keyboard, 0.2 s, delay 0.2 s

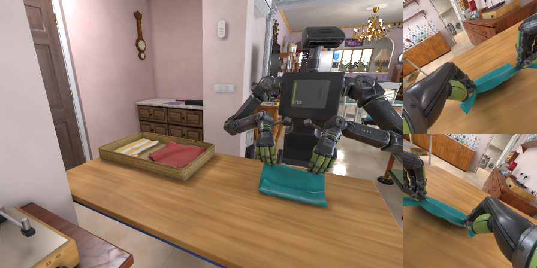R 306 387 792, 15 94 -29, -40 -21 -89, 0, tips 15 39 125, 21 47 124, 3 50 126, -13 47 121, -27 49 109. L 439 388 721, -32 95 -5, 48 21 85, 0, tips 16 -40 124, 22 -48 125, 4 -50 126, -12 -47 122, -27 -49 110. Base. Camera 1295, 0 31 95, 100 1 0

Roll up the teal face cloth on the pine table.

R> d2 r29 w4 L> d2 r28 w5
